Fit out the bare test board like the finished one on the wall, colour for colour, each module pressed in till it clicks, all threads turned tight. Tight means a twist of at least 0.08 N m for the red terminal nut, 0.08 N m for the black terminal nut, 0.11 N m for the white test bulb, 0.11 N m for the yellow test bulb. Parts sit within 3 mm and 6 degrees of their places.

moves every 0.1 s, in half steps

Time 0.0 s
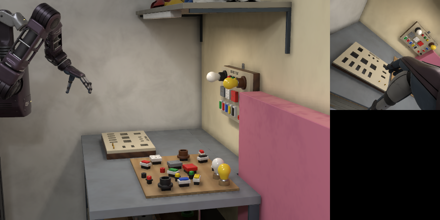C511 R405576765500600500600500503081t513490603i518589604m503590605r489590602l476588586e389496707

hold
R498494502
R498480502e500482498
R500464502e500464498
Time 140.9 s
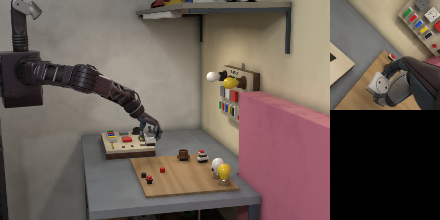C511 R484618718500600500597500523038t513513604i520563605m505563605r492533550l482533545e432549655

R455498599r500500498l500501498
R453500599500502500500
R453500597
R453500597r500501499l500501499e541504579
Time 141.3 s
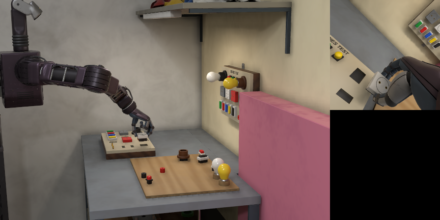C511 R475618739500600500598500522038t513513604i520563605m505563605r492533548l482534544e441551668

R455500597
R455498599e535494592
R453498599e531480609
R453498599500502500500i500494499r499501499
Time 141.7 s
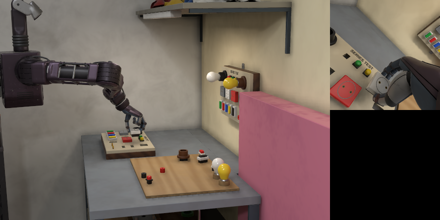C511 R466618759500600500598500522038t513513604i520563605m505563605r492534548l482535543e449550688

R453500597
R454500595
R456500593
R462506578
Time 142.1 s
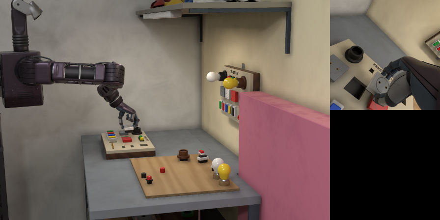C511 R457619778500600500598500521038t513513604i520563605m505563605r491535547l482535543e450552709

R471520556
R482520533
R492512513
hold
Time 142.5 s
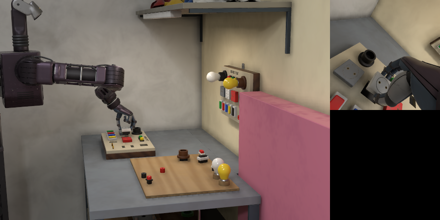C511 R454622784500600500598500521038t513513604i520563605m505563605r491535547l482535543e449556717

R498498500500502500500
hold
hold
hold
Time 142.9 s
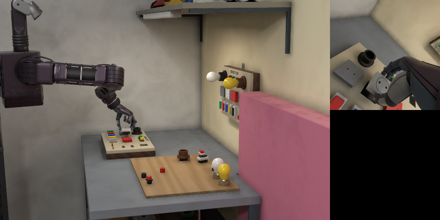C511 R454622784500600500598500520038t513513604i520563605m505563605r491535547l482535543e449555718

R496512499496500499500e498486516
R494524497492502497500e496484529
R492524501492502497500e494492531
R494518503e495496523
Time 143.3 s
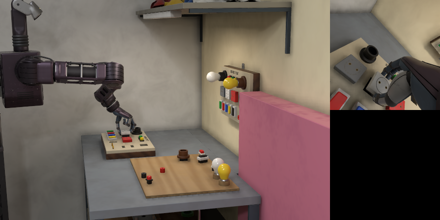C511 R454626784501600495598500519038t513513604i520563605m505563605r491535547l482535543e448553722

R496512501498500500500e498492512
R498506500t502512499r500501500e498488512
R498502502e498486512
R497500505e499488506
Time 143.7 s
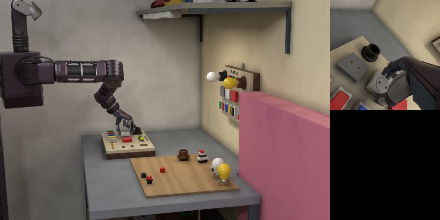C511 R454628784501600495598500519038t513513605i520563605m505563605r491536547l482535543e448551725

R498500502506500501500e500492500
R498504498510500503500e503496490
R497506496
R500508498
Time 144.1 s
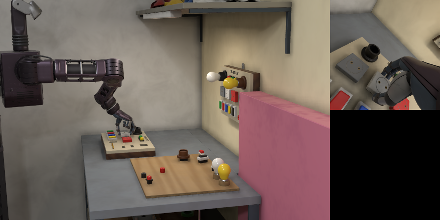C511 R454628784500600500598500519038t514512605i520563605m505563605r491536547l482535543e448550724

hold
R498504498500500500500
R498504498
hold
Rt500509499i499496500m500497500
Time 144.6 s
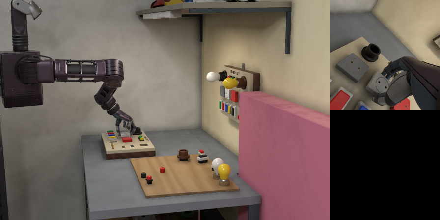C511 R454628784500600500598500519038t514512605i520563605m506563605r491536547l482535543e448550723

R498502500t500503500i500499500m500499500
R498500500t500499500i500501500m500501500
Rt500497500i500503500m500503500
R498498500t500495500i500505500m500505500
R496484499t499492500i500509500m500509500r500500503l500500502e501476504
R496472499t499495500r500499503l500499503
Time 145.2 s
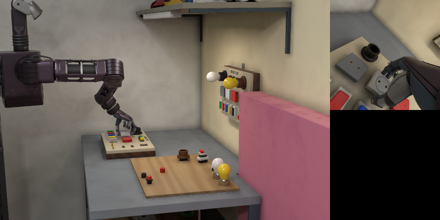C511 R454627784500600500598500519049t514507605i520569605m506569605r491536548l482535543e448549723

R496476501t499498500r500498506l500498505e497464508
Rr500499504l500499503
Rt499501500l500500503
Rr500500502
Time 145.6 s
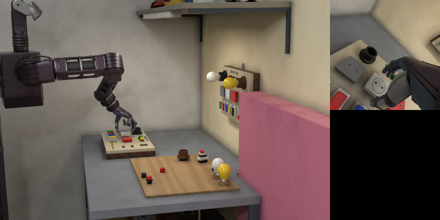C511 R453625784500600500598500519056t513505605i520573605m506573605r491534553l481533548e448544724

Rt500505500i500494500m500494501r500500502l501500502
R498498500t500510500i500488500m500488501
Rt500510500i500488500m500488500
R498498500t500510500i500488500m500487500
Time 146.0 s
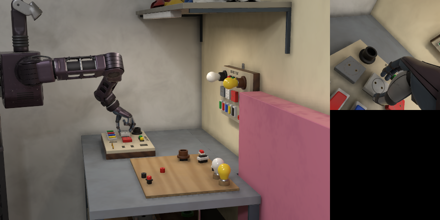C511 R453624784500600500598500519035t513514605i520561605m506561606r491534555l482533550e448544724

Rt500510500i500487500m500487500
R498500500t500511500i500488500m500489500
R498502500t500512500i499494500
R498508500t500506498i499496499m499496498
